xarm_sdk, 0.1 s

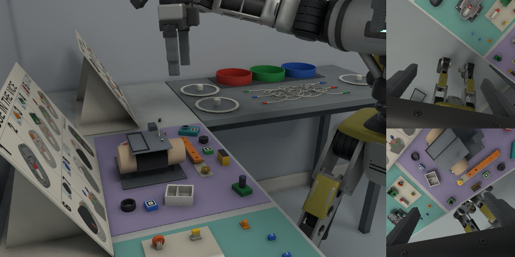R 418 -300 275, 1 9 -100, -77 -63 -7, 110. L 382 130 391, 0 0 -100, 0 -100 0, 110. Base. Camera 888 267 454, -61 -68 -41, -74 67 -1
right.set_servo_cartesian([418.1, -299.9, 275.5, -176.2, 3.9, -50.7])
right.set_gripper_position(850)
left.set_servo_cartesian([382.4, 130.3, 391.0, 179.9, 0.0, 0.0])
left.set_gripper_position(850)
base.move(0.0, 0.0, 0.0)

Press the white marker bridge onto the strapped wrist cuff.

right.set_servo_cartesian([409.3, -351.5, 244.8, -178.2, 2.7, -66.7])
left.set_servo_cartesian([382.2, 130.4, 390.7, 180.0, 0.0, 0.1])
base.move(-0.2, 0.0, 0.0)
